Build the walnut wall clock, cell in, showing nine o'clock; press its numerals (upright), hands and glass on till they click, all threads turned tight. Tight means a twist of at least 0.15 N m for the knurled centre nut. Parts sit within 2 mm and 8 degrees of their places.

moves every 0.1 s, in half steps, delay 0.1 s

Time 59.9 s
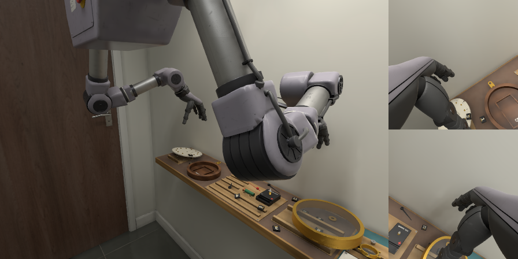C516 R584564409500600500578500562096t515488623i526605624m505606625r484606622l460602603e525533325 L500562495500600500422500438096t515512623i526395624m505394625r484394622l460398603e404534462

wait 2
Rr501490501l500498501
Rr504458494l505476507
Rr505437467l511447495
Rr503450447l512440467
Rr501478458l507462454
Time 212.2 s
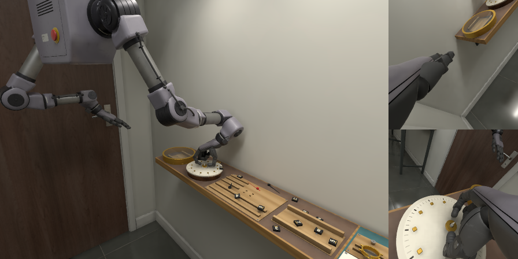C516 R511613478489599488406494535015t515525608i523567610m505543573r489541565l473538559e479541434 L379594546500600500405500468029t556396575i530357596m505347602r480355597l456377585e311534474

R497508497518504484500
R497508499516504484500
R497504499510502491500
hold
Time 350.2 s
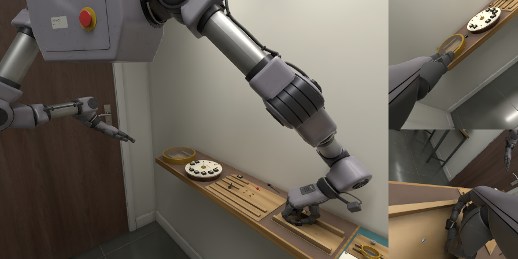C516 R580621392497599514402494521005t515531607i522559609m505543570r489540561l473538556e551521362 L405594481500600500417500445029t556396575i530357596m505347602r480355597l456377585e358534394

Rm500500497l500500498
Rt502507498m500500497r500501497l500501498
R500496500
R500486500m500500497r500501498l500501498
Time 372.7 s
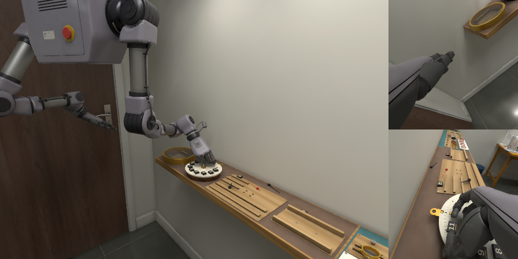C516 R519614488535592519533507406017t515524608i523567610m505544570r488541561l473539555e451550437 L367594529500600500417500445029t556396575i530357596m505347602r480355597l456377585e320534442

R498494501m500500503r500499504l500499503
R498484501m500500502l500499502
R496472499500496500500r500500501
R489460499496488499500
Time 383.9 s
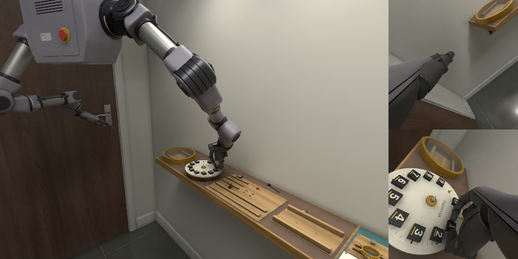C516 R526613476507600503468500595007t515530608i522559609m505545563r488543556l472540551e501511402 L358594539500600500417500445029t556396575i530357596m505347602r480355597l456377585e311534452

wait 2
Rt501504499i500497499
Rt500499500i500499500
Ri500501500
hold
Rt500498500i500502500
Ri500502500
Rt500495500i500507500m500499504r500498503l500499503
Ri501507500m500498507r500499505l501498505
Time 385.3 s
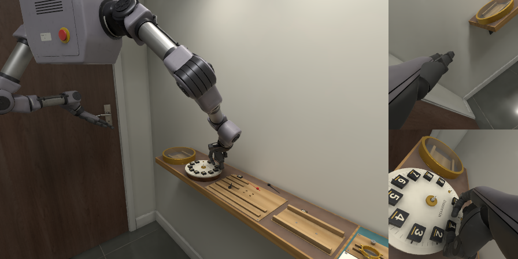C516 R526613476507600503468500595016t516525608i523568609m505543572r489541564l473538558e501510401 L358594539500600500417500445029t556396575i530357596m505347602r480355597l456377585e311534452

R504476492497504503500m500500502r500499502l500500501
R510474484492512507500l500500501
R513480475484528516500
R507490470476548525500
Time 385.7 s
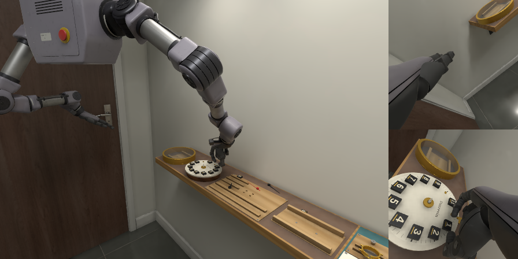C516 R527609473504600499474502596016t516525608i523568609m505543574r489540566l473538559e505505401 L358594539500600500417500445029t556396575i530357596m505347602r480355597l456377585e311533452

R505496469469562529500
R501500472469568527500
R505500477470572523500
R506500479470574518500
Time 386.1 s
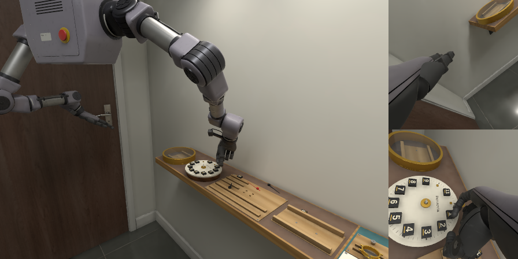C516 R527608467480596481515522596016t516525608i523568609m505543574r489540566l473538559e506502400 L358594539500600500417500445029t556396575i530357596m505347602r480355597l456377585e311534452

R507502483473576513500
R510502486475576508500
R513502487478578503500
R518502490480580498500
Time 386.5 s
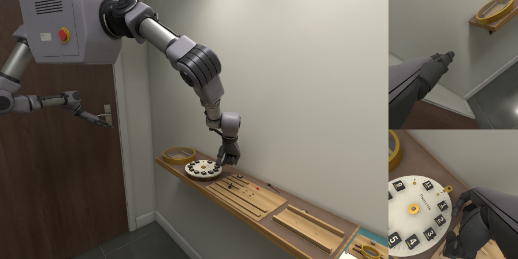C516 R529608463461590479558541570016t516525608i523568609m505543574r489540566l473538559e503504398 L358594539500600500417500445029t556396575i530357596m505347602r480355597l456377585e311534452

R518502492484580495500
R521502493486580490500
R523502494489578487500
R526504496492578484500
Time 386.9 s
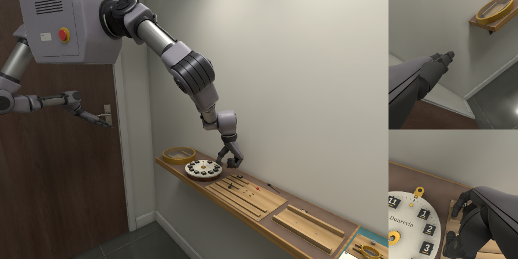C516 R533608462457590493588543521016t516525608i523568609m505543574r489540566l473538559e499508398 L358594539500600500417500445029t556396575i530357596m505347602r480355597l456377585e311534452

R530504494497578478500
R532506494500578473500
R532510496503576472500
R533512498506576468500
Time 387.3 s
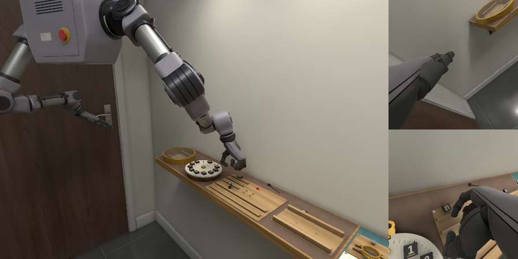C516 R540609461474596512591528470016t516525608i523568609m505543574r489540566l473538559e493516399 L358594539500600500417500445029t556396575i530357596m505347602r480355597l456377585e311534452

R532516500508568466500
R528518501508560468500
R523522505506544475500
R520526508505524484500
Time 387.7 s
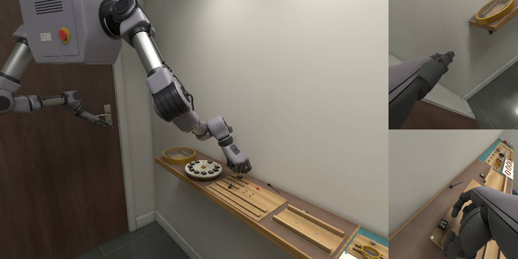C516 R548613462507597523570512430016t516525608i523568609m505543574r489540566l473538559e482530408 L358594539500600500417500445029t556396575i530357596m505347602r480355597l456377585e311534452

R513522508502510493500
R506512504501504497500
hold
hold
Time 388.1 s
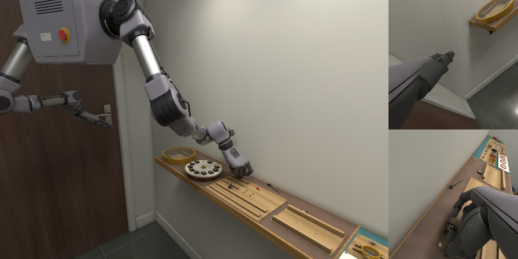C516 R550616463511596524567511427016t516525608i523568609m505543574r489540566l473538559e480534412 L358594539500600500417500445029t556396575i530357596m505347602r480355597l456377585e311534452

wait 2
R502502499
R502506499
R500510500
R500512500
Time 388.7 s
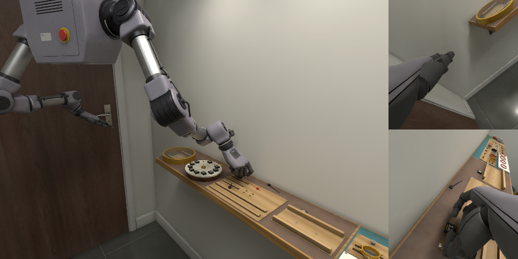C516 R550617463511596524567511427016t516525608i523568609m505543574r489540566l473538559e480534412 L358594539500600500417500445029t556396575i530357596m505347602r480355597l456377585e311534452

R500512500
R500512500
R500512500
R500510500
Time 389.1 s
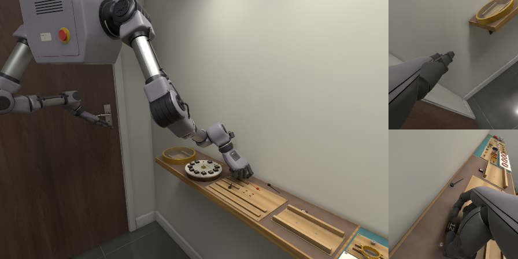C516 R550619463511596524567511427016t516525608i523568609m505543574r489540566l473538559e479535414 L358594539500600500417500445029t556396575i530357596m505347602r480355597l456377585e311534452

R500506500
hold
hold
hold
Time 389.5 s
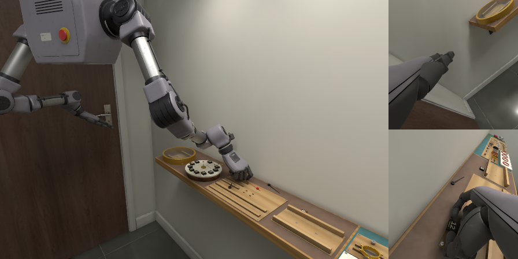C516 R550621463511596524567511427016t516525608i523568609m505543574r489540566l473538559e478536415 L358594539500600500417500445029t556396575i530357596m505347602r480355597l456377585e311534452

Rt500503500i500498500
Rt500505500i500495500
hold
Ri500495500
Ri500495500
Rt500502500i500495500
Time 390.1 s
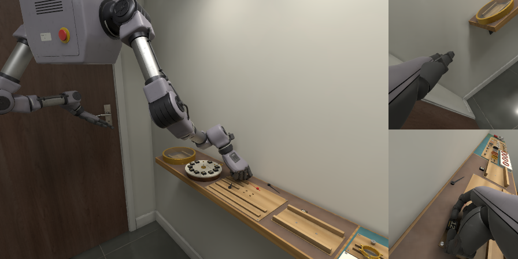C516 R550621463511596524567511427008t516530608i522562609m505543574r489540566l473538559e478536415 L358594539500600500417500445029t556396575i530357596m505347602r480355597l456377585e311534452

Rt500498500i500499500
Rt500502499i500498499m500500499r500500499l500500499
Rt501503498i500498498m500500497r500500497l500500498
Rt501505498i500496498l500500497
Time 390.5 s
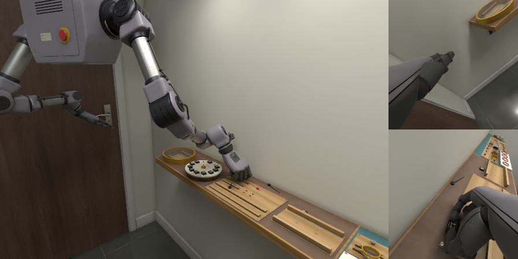C516 R550621463511596524567511427008t515529608i522560609m505543574r489540566l473538559e479536415 L358594539500600500417500445029t556396575i530357596m505347602r480355597l456377585e311534452

Rm500500497r500500497
Ri500495498m500500497r500501498l500500498
Rt500505499m500500497r500501498l500501498
R500496500t500506499i499494498m500500497r500501497l500500498
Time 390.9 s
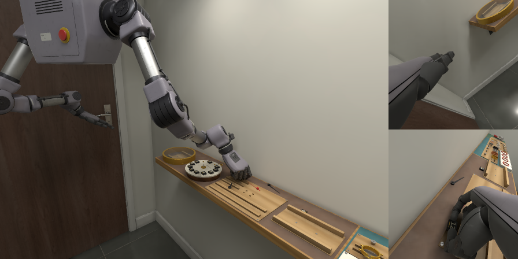C516 R550621463511596524567511427007t516530608i522560609m505544570r489540562l473538556e479536415 L358594539500600500417500445029t556396575i530357596m505347602r480355597l456377585e311534452

R500488500t500507498i499494497m500500497l500501498
R496474499t501508497i499492496m500500497r500501497l500501498
R482456497500496500500
R465450507497484499500t501509497m500501497r500501498l500501498
